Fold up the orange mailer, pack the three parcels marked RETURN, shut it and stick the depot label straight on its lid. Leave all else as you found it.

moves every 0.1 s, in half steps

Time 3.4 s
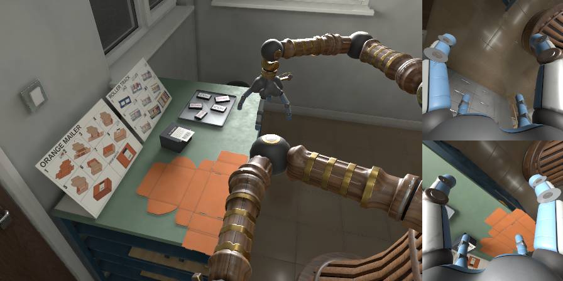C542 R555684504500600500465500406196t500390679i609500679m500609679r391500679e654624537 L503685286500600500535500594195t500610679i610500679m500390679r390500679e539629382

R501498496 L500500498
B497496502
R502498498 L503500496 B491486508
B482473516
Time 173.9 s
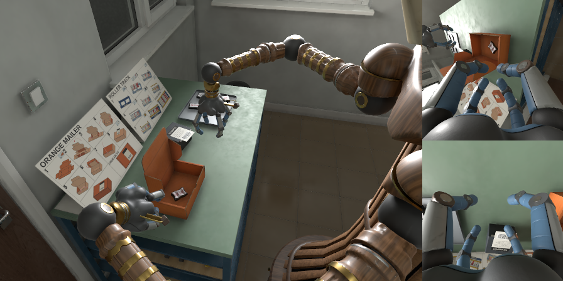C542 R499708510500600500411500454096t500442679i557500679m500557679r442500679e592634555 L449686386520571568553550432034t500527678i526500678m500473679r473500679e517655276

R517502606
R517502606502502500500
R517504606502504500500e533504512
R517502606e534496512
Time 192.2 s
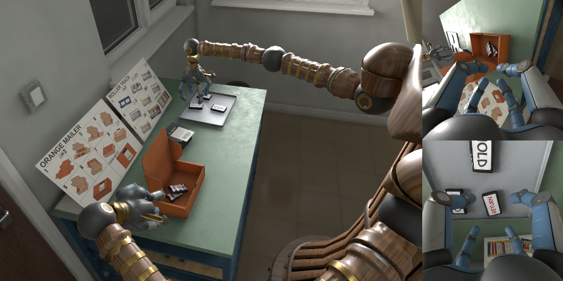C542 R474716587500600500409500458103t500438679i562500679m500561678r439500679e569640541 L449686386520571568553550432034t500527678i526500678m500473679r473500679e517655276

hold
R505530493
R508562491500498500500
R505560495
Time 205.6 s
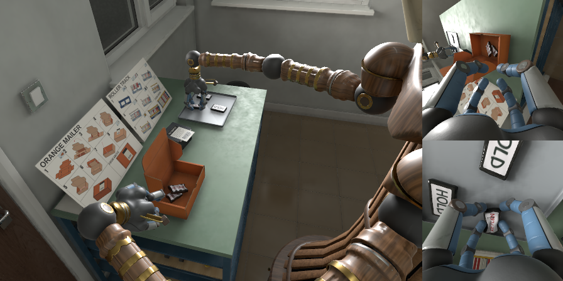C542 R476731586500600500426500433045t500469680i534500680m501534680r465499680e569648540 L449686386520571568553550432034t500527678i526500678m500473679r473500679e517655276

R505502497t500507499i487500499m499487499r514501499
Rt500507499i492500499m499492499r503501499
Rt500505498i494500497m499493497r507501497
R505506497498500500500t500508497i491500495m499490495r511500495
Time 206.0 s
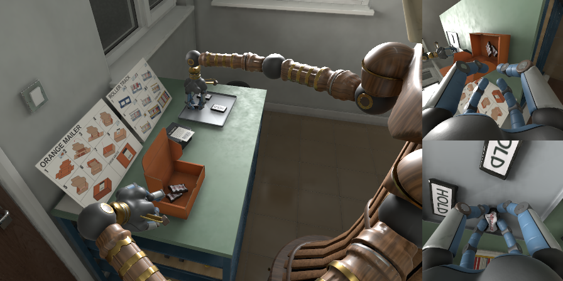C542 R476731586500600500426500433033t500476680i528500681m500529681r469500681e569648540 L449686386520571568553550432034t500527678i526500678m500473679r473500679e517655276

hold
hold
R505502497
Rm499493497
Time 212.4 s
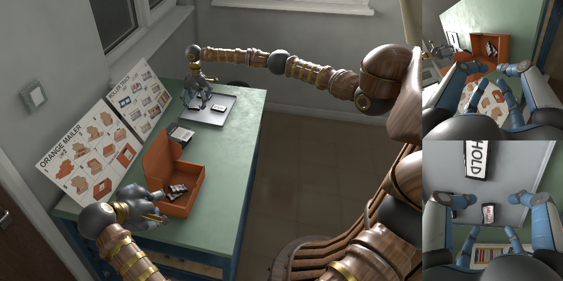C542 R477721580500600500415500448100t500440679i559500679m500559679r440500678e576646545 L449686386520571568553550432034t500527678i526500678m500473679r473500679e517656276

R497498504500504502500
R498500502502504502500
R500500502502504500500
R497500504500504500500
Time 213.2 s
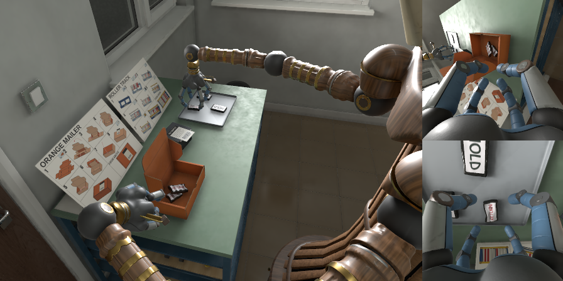C542 R474722582500600500411500454100t500440679i559500679m500559679r440500678e572646542 L449686386520571568553550432034t500527678i526500678m500473679r473500679e517656276

hold
hold
hold
R504522499
R507546497
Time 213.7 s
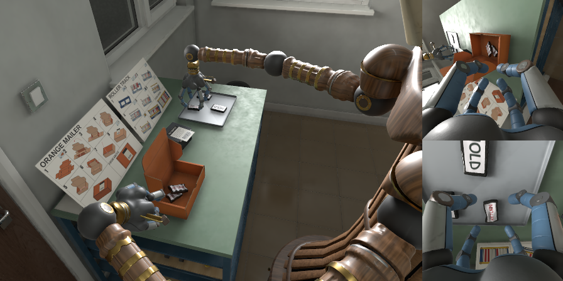C542 R474722582500600500411500454100t500440679i559500679m500559679r440500678e571647542 L449686386520571568553550432034t500527678i526500678m500473679r473500679e517656276

R507546497
R505528497
R502514488
R499504480e493502493
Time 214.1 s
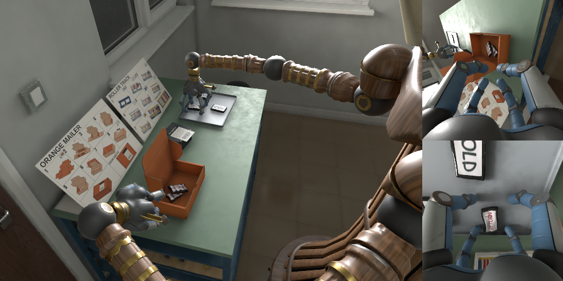C542 R475731581500600500411500454099t500440679i559500679m500559679r440500678e572651542 L449686386520571568553550432034t500527678i526500678m500473679r473500679e517656276

R498498475e493496495
R496498475m500501500
R496498475
R496498475
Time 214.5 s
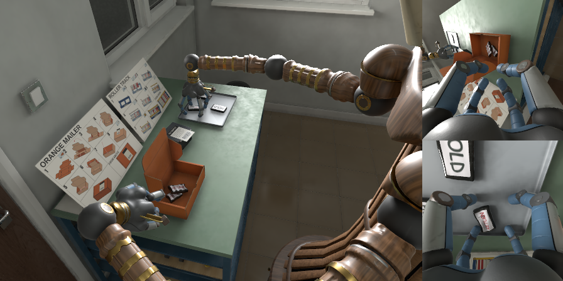C542 R474731577500600500411500454099t500440679i559500679m500559679r440500678e573651542 L449686386520571568553550432034t500527678i526500678m500473679r473500679e517656276

R496498475i501500500
R498498477
R498498486
R501498494
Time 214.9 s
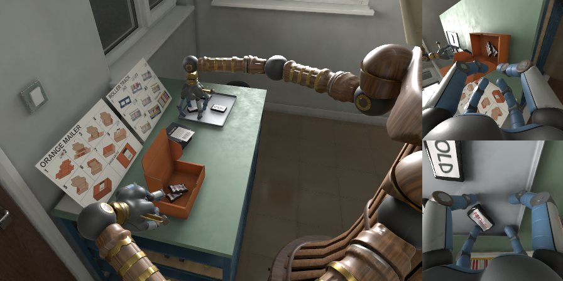C542 R473731572500600500411500454100t500440679i560500679m500559679r440500678e573651542 L449686386520571568553550432034t500527678i526500678m500473679r473500679e517656276

hold
hold
R506498511t500503500i498500500m500498500r502500500
R509498522t500508500i492500500m500492500r508500500
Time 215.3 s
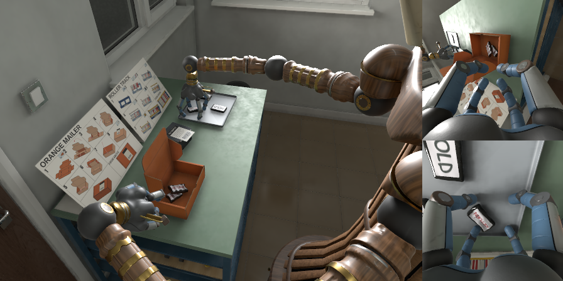C542 R473731573500600500411500454099t500441679i560500679m500559679r441500678e573651542 L449686386520571568553550432034t500527678i526500678m500473679r473500679e517656276

R506498525500502500500t500512500i488500500m500488500r511500500
R502498525502504500500t500512500i488500500m500488500r511500500
R501498520502504500500t500512500i488500500m500489500r511500500
R502498514500506500500t500512500i488500500m500489500r511500500
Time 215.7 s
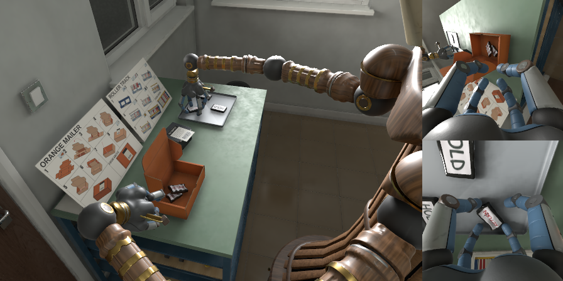C542 R473731579500600500410500456072t500455679i547500679m500546679r453500678e571651541 L449686386520571568553550432034t500527678i526500678m500473679r473500679e517656276

R499498506500506500500t500512500i488500500m500489500r511500500
R500498502502506500500t500513500i488500500m500488500r511500500
R500500500502506500500t500514499i488500500m500487499r511500500
R502502500500506500500t500507499i489500500m500486499r511500500
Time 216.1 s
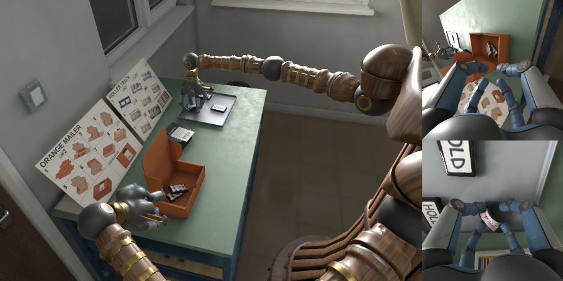C542 R472731580500600500408500460051t500467680i533500679m500538680r465500679e569650540 L449686386520571568553550432034t500527678i526500678m500473679r473500679e517656276

Rt500502499i495500500m500487499r510500500
R502502498i495500500m500492499r506499500
R502502498t500503499i499500500m499497499r502499499
Rt500508498i494500498m499494497r506499497
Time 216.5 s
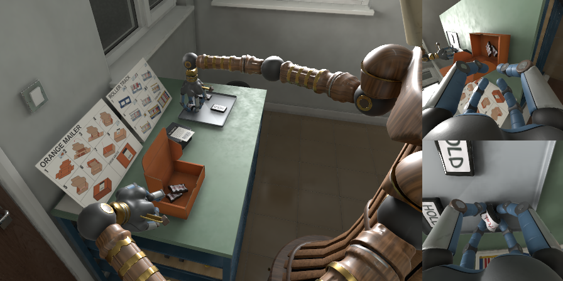C542 R472731580500600500408500461042t500468680i526500679m501530680r471501680e568650539 L449686386520571568553550432034t500527678i526500678m500473679r473500679e517656276

hold
hold
Ri497500499m500495498
Rt500504498m500495498r504500498
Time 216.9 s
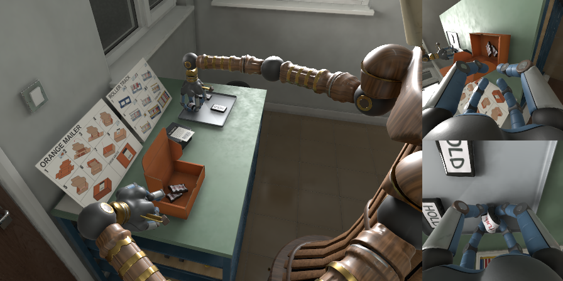C542 R472731580500600500408500461034t500473679i521500677m500527678r475500678e568650539 L449686386520571568553550432034t500527678i526500678m500473679r473500679e517656276

hold
hold
hold
Rr502499500
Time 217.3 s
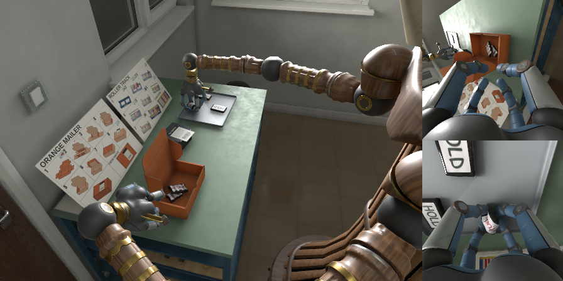C542 R472731580500600500408500461031t500474678i520500677m500525678r476501677e568651539 L449686386520571568553550432034t500527678i526500678m500473679r473500679e517656276

hold
hold
hold
hold
hold
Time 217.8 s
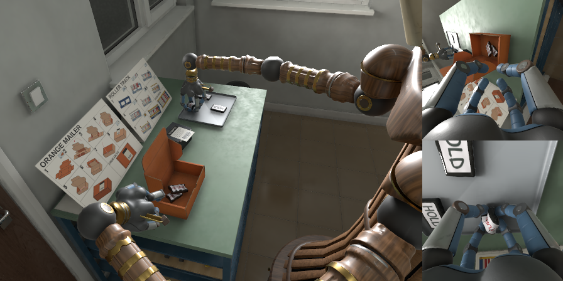C542 R472731580500600500408500461031t500475678i520500677m500525678r476501678e568651539 L449686386520571568553550432034t500527678i526500678m500473679r473500679e517656276

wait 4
R505500497
hold
hold
hold
R505494497
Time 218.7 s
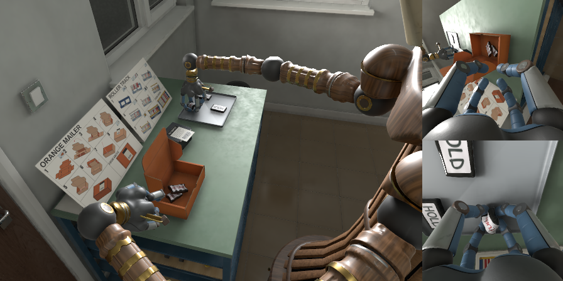C542 R472732580500600500408500461031t500475678i520500677m500525678r476501678e569651539 L449686386520571568553550432034t500527678i526500678m500473679r473500679e517656276

R507486495
R513478492
R519472485
R522466475500498500500e527486521
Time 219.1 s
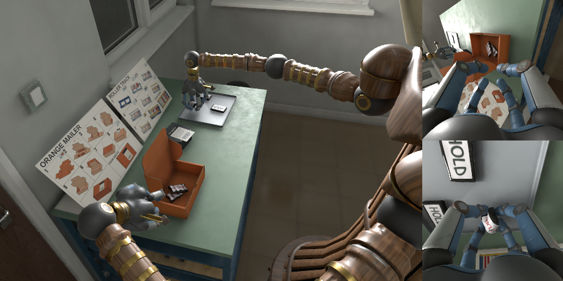C542 R475727577500600500408500461031t500475678i520500677m500525678r476501678e573650543 L449686386520571568553550432034t500527678i526500678m500473679r473500679e517656276

R527462470500496500500
R530460468498496500500
R527460470498496500500
R515474480
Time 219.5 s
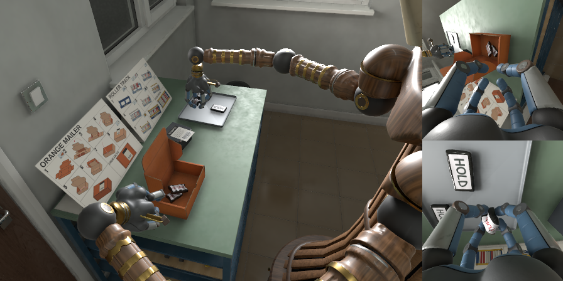C542 R480720572500600501409500459031t500475678i520500677m500525678r476501678e583647550 L449686386520571568553550432034t500527678i526500678m500473679r473500679e517656276

hold
R502500498
hold
hold
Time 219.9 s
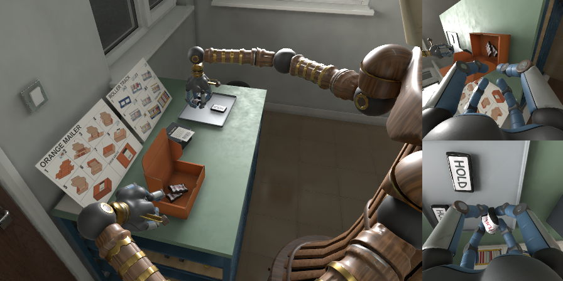C542 R480719571500600500409500458031t500475678i520500677m500525678r476501678e583647550 L449686386520571568553550432034t500527678i526500678m500473679r473500679e517656276

R508490453 L485514506497514508500
R514486405500498500500e515502509 L467530515493526515500
R517486389 L460536520493530517500
R518486392 L461536518493532517500
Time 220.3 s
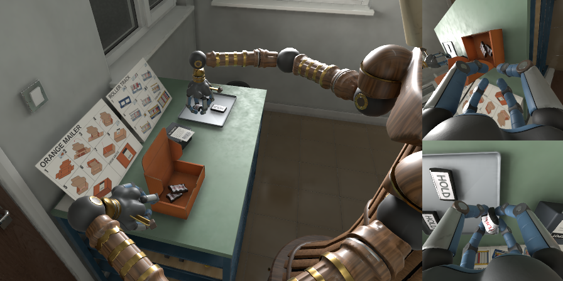C542 R483717552500600501409500458031t500475678i520500677m500525678r476501678e588647552 L442692389525575561534552422034t500527678i527500679m500473679r473500679e511654285

R517484389498498500500e500508498 L461536518493532519500e461480577
R517484389e493506495 L461536518491530519500
R517484389498498500500e485506491 L462536518491530519500
R516486391498498500500e483502491 L462536518493530519500
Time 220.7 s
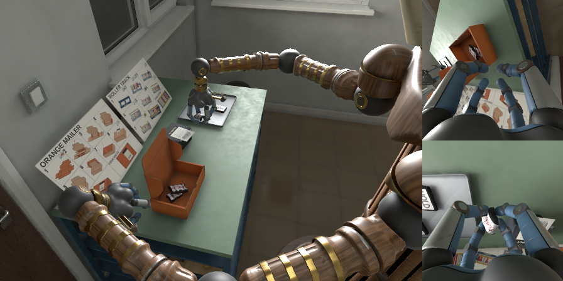C542 R486714528499600501410500456031t500475678i520500677m500525678r476501678e589648552 L433701393528582550507550414034t500527678i527500679m500473679r473500679e504650301

R516486391498496500500 L461536518493530519500
R517486389 L461536518491530519500
R517486387e465504480 L462536518491530519500
R517486389498498498500e459500477 L462536518493530519500
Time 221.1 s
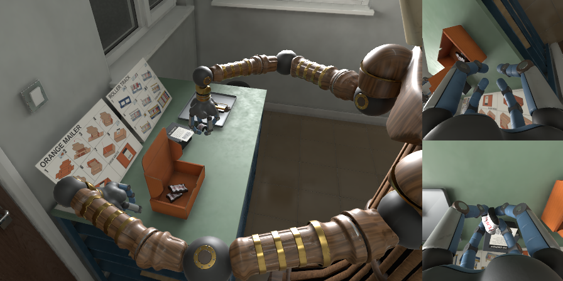C542 R489711505499600501411500455031t500475678i520500677m500525678r476501678e585649550 L424709397528588539480545413034t500527678i527500679m500473679r473500679e499647319

R517484389e458502475 L463536516492530521500
R516484391498498500500e456502472 L465534516491528519500
R514486391e451500467 L480518509494518513500
R510488392498498500500e444502460
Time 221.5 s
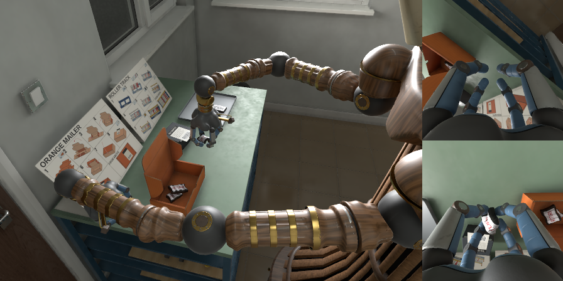C542 R492709481500600500411500454031t500475678i520500677m500525678r476501678e576648545 L417715399525592531461538416034t500527678i527500679m500473679r472500679e497645337

R503488389e439506453
R492492389e434504446
R482496391e431500440
R473498394e430498433
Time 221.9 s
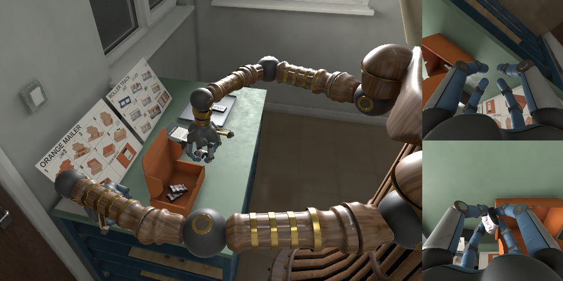C542 R489707457500600500411500453031t500475678i520500677m500525678r476501678e562648534 L417715399524592531461538416034t500527678i527500679m500473679r472500679e497645336

R471498396e429500425 L504498501
R468498399500498500500e432498422
R454502413e438500421
R436508432e446502422
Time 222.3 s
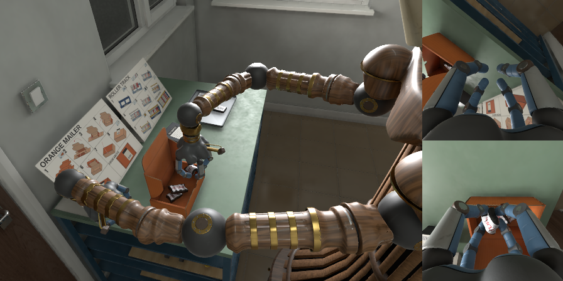C542 R479708436501600501412501453031t500475678i520500677m500525678r476501678e547647517 L417715399524592531462538416034t500527678i527500679m500473679r472500679e497645336

R420520468e458504434
R417536500e472508451
R445556511
R480570509
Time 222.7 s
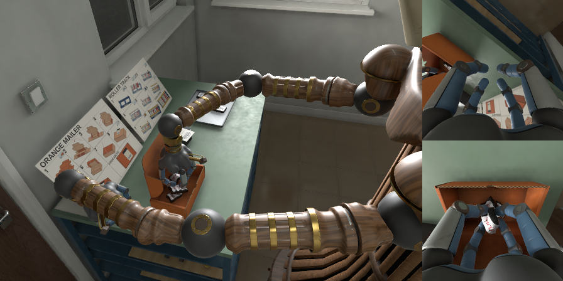C542 R465718434502600500412502453031t500475678i520500677m500525678r476501678e541649506 L417715399524592531462538416034t500527678i527500679m500473679r472500679e497645336

R499562506
R503540505
R504518503
hold
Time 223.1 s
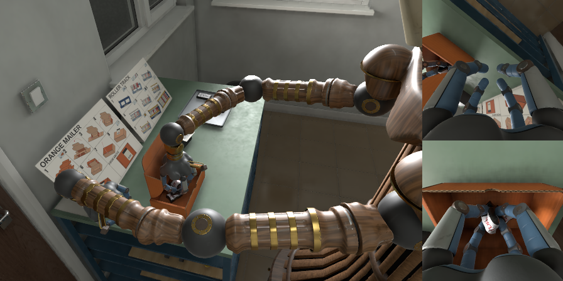C542 R465726435501600500412501453031t500475678i520500677m500525678r476501678e542655506 L417715399524592531462538416034t500527678i527500679m500473679r472500679e497645336

hold
hold
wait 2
R501500504 L508496501
L510496502
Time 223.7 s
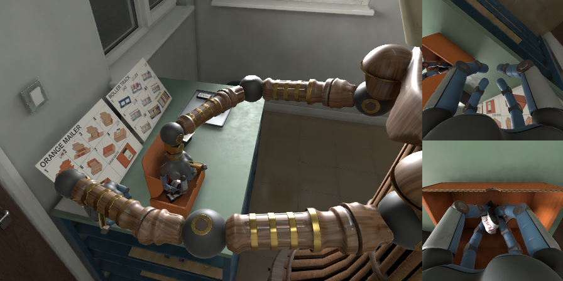C542 R465726435500600500412500453031t500475678i520500677m500525677r476501678e542655506 L418715399524592531462538416034t500527678i527500679m500473679r472500679e497645336

hold
hold
hold
Rt500500499i502500500m499500500r500499499 L515506533503514505500
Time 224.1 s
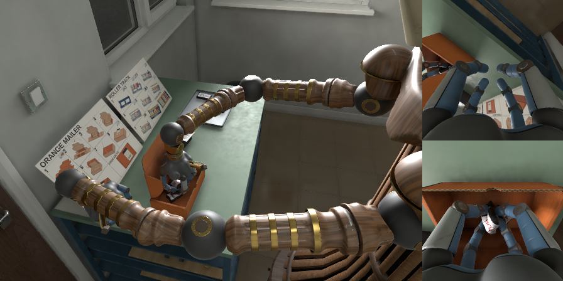C542 R465726435500600500412500453031t500475678i520500677m500525677r476501678e542655506 L418715400524592531460538416034t500527678i527500679m500473679r472500679e497645335

Rt500489501i514500502m500511501r489499501 L524516563507526509500
Rt500476501i529500502m500524501r475499501 L527522578508530512500
Rt500474501i532500502m500527501r472500501 L526520575508532512500
Rt500479499m500525500r479500500 L526520573509532510500
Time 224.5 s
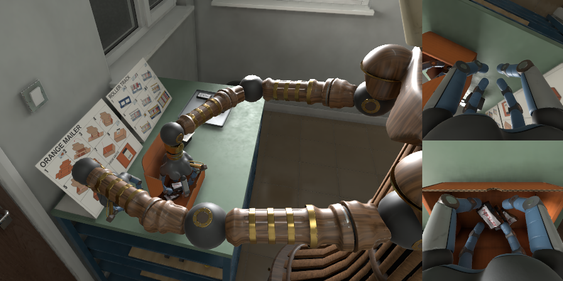C542 R465726435500600500412500453078t500449679i547500679m500546678r452500679e542655506 L423720416525592530439539431034t500527678i527500679m500473679r472500679e498649343

Rm499519500r489500500 L526520573509532510500e508504572
Rt500497500m499514500e497498495 L524518573508530512500e510502571
Rt500502500 L525516571508530512500e514504571
L526520571510530512500
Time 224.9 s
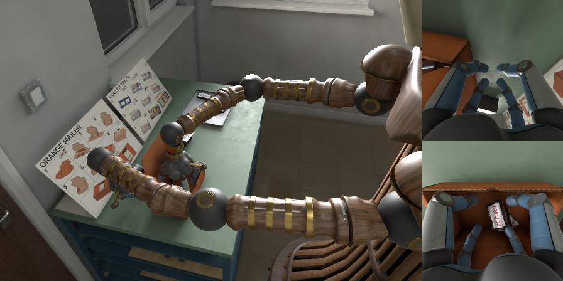C542 R465726435500600500412500453097t500444679i555500679m500560678r446500679e542654506 L427724431525592530423538448034t500527678i527500679m500473679r472500679e499650355

Rt500502500m500503501 L527520569508530512500
Rm500501501 L524512553507522509500
Rm500500501 L521508532503512505500
Rm500499501 L518504513502504502500
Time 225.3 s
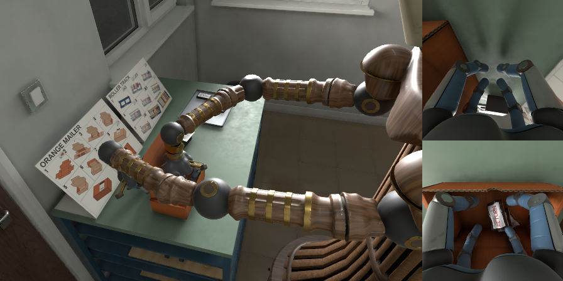C542 R465726435500600500412500453095t500446679i555500679m500560678r446500679e542654506 L431728443525592530413535464034t500527678i527500679m500473679r472500679e502651364

Rm500498501 L519500507
Rm500498501 L517498505
Rm500498501 L515498505
Rm500498500 L515500507
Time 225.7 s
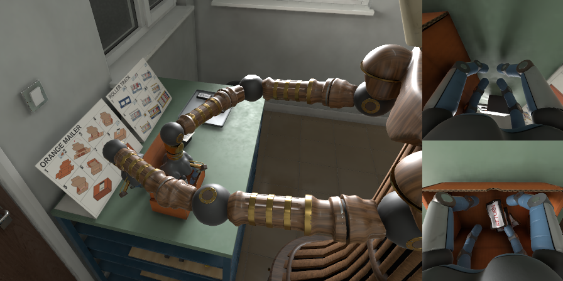C542 R465726435500600500412500453092t500446679i555500679m500557679r446500679e542654506 L434729445524592531413535464034t500527678i527500679m500473679r472500679e501653361

Rm500498500 L515500505
Rm500497500 L512498502
hold
Lm500499500
hold
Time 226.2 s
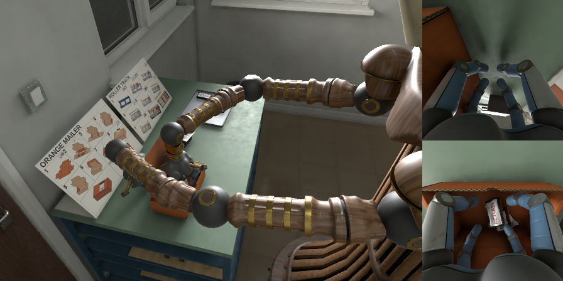C542 R465726435500600500412500453090t500446679i555500679m500555679r446500679e542654506 L435729446525592531414535464034t500527678i527500679m500474679r472500679e501654360

hold
R503470496 Lm500498500
R505438493
R509414497500500500500e494460501
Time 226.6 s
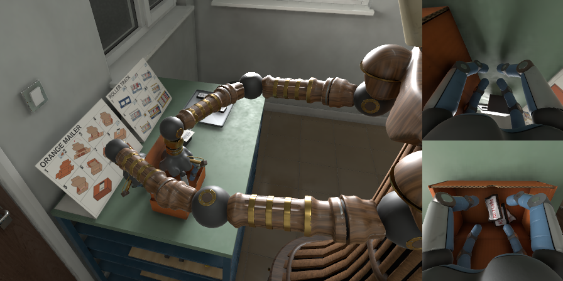C542 R465717435500600500412500453089t500446679i555500679m500554679r446500679e541652506 L435729446525592531414535464035t500527678i527500679m500473679r472500679e501654360

R515402507e498452510 Lm501499500
R524398514m500500499e505452519
R532402517500500500500t500502500i496500499m500496499r502500500e505454519
R528410515501500504500t500508500i491500499m500491499r508500500e507454519
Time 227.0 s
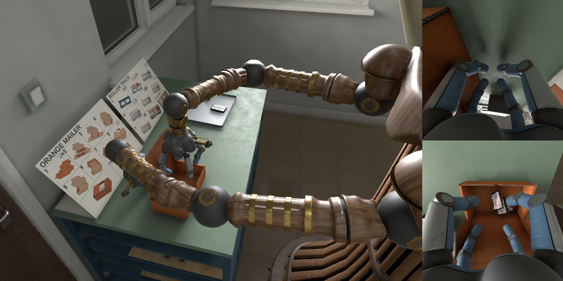C542 R470696438498600500412499453086t500447679i553500679m500552679r446500679e543641511 L435729446525592531414535464035t500527679i527500679m500472679r472500679e501653360

R521414510503500509500t500511500i488500500m500488500r512500500
R513420508506500513500t500511500i489500500m500489500r512500500
R505422505506500515500t500511500i489500500m500489500r512500500
R503426505505500517500t500511500i488500500m500488500r512500500e507458509
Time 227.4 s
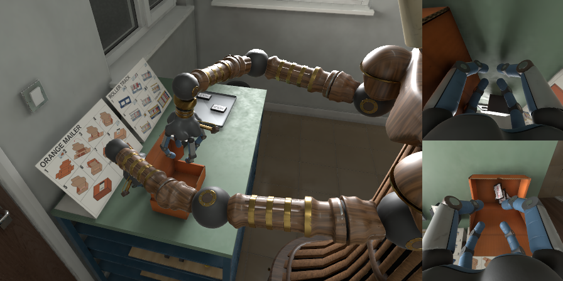C542 R472678440488599504412491453059t500461679i540500679m500539679r460500679e545631515 L435729446524592531414535464035t500527679i527500679m500472679r472500679e501654360

R501428504505500517500t500511500i488500500m500489500r511500500e507454507
R493432507505500517500t500506497i490500496m500490496r510500496
R484442510505500517500t500501500i499500500m500499500r502500500 Lm500501500
R478458509506500515500t500502500i497500499m500497499r503500499
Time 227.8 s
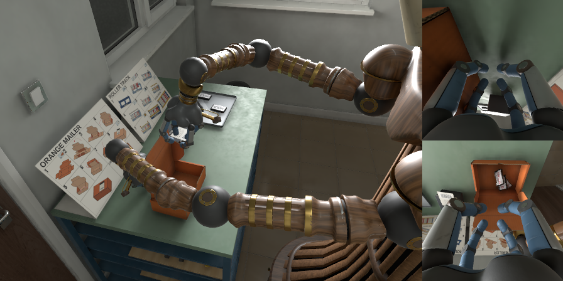C542 R469664442475596508414481452042t500468678i530500677m500530677r470500677e547622517 L435729446524592531413535464035t500527679i527500679m500472679r472500679e501654360

R479476507504500511500t500512496i484500493m500484493r516500493
R477486504503500509500t500500501i500500501m500501501r500500501
R475490506503500509500t500501500i498500500m500498500r502500500
R475492506503500507500t500507497i491500496m500491496r509500496
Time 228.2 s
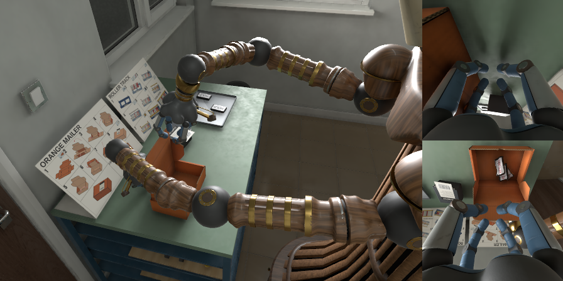C542 R463662443469595510415477452034t500472678i526500677m500526676r475500677e547620517 L435729446524592531413535464035t500527679i527500679m500473679r472500679e501654360

R475494506501500506500t500498501i504500502m500504502r496500502e495498493
R475494506501500508500e497498495
R474494508503500509500e495500493
R475494506503500507500m500505502e493502491
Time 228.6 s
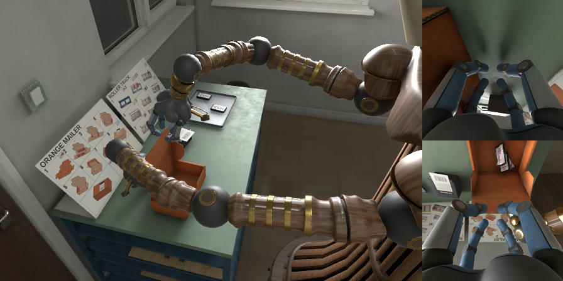C542 R457661445465593511417474452038t500471678i528500678m500528678r472500678e546619516 L435729446524592531413535464035t500527679i527500679m500473679r472500679e501653360

R475494506503500507500e493502491
R475494506503500509500e495502493
R477494506501500508500e495502493
R488494502e495502493
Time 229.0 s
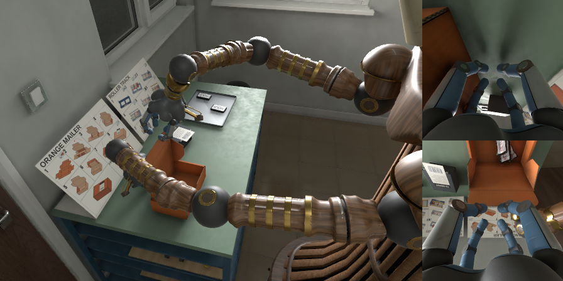C542 R450660447460591512418470451040t500470679i529500678m500530679r471500678e546618515 L435729446524592531413535464035t500527679i527500679m500473679r472500679e501653360

hold
R502498498
hold
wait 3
R503498496
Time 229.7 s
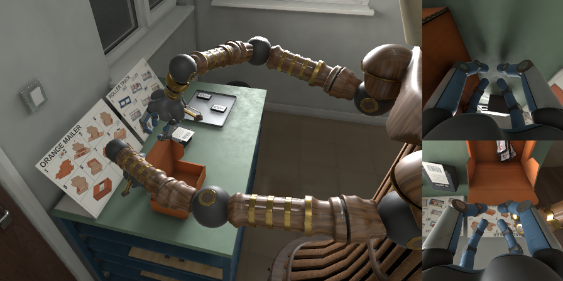C542 R450660447460591512418470451040t500470679i529500678m500530679r471500678e546618515 L435729446524592531413535464035t500527679i527500679m500473679r472500679e501653360

hold
hold
hold
R511514498502502502500t500501500i499500500m500499500r501500500
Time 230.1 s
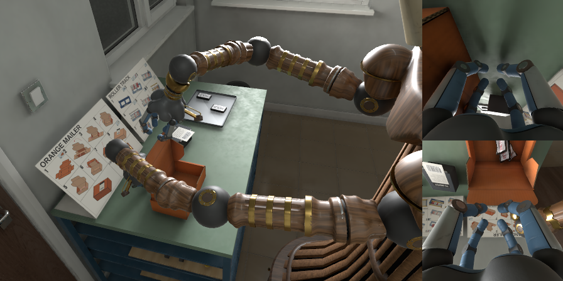C542 R450660446459591512418470451040t500470679i529500678m500530679r471500679e546618515 L435729446524592531413535464035t500527679i527500679m500473679r472500679e501653360

R517530497501502504500t500506498i492500497m500491497r508500497
R513538496501502504500t500501499i498500499m500498499r502500499
R504538499501500504500t500506497i491500496m500491496r509500496
R502538498503500509500t500499502i502500502m500502502r498500502e503520507
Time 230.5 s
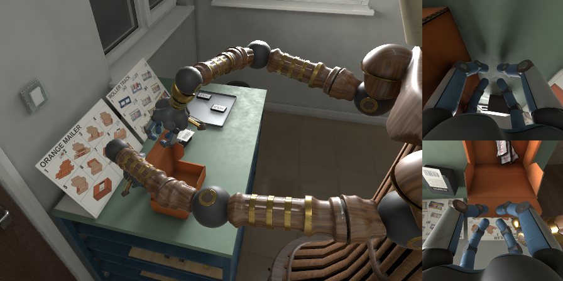C542 R452668446456589514419467452029t500475676i523500676m500523676r477500676e546623517 L435729446524592531413535464035t500527679i527500679m500473679r472500679e501653360

R504540499506500515500t500501502i500500502m500500502r500500502
R504540499505500517500t500500502i501500503m500500503r499500503
R504538499505500519500t500504500i497500501m500497501r503500501
R507526497508500526500i497500500m500497500r503500500
